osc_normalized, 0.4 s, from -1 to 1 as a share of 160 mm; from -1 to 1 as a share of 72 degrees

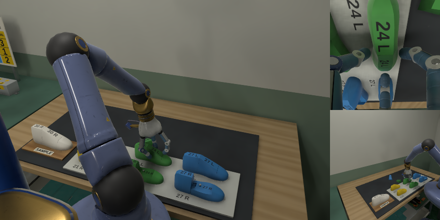R 446 69 65, 1 -22 -97, 86 -50 12, 52, tips 0 -35 147, 30 17 147, -28 17 147. Base. Camera -283 -235 731, 80 29 -52, 34 -94 0

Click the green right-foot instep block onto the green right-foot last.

[0.036, 0.033, 0.228, 0.018, -0.005, -0.030, 0.27, 0.000, 0.000, 0.000, 0.000, 0.000, 0.000, -0.006, 0.002, 0.001, 0.000, 0.000, 0.000]
